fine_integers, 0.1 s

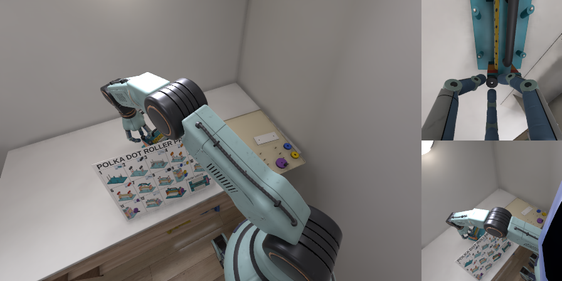R 592 267 122, 0 0 -100, -100 6 0, 25, tips 0 -21 147, 18 10 147, -18 11 147. Base. Head -26 54. Camera 37 178 732, 52 -25 -81, -44 -90 0
59250,26659,12171,21519,-22845,-33,2504,0,-2052,14674,1759,1044,14671,-1767,1058,14663,0,0,0,-4517,9481

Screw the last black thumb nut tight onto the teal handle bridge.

59231,26615,12168,21315,-23032,-35,2536,0,-2068,14706,1726,1060,14657,-1782,1097,14648,4,-13,-5,-4518,9477
